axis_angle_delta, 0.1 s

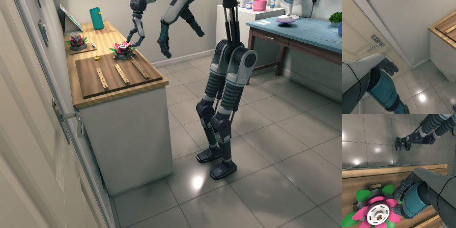R 405 -520 927, 69 -27 -67, -41 61 -67, 16, tips 21 40 154, 33 77 155, 9 76 154. L 419 350 1148, -30 0 -96, -96 0 30, 119, tips 22 14 152, 30 -130 154, 6 -130 154. Base. Camera 780 1089 1398, -30 -77 -56, -91 41 -7

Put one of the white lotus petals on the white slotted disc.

right position: -0.6 0.7 4.5; rotation: 0.14 0.00 -0.99 3.5; gripper: 1.6; thumb: 0.0 0.0 0.0; index: 0.0 -0.1 -0.1; middle: 0.0 0.0 0.0
left position: -0.1 0.0 0.0
base: 0.0 0.0 0.0
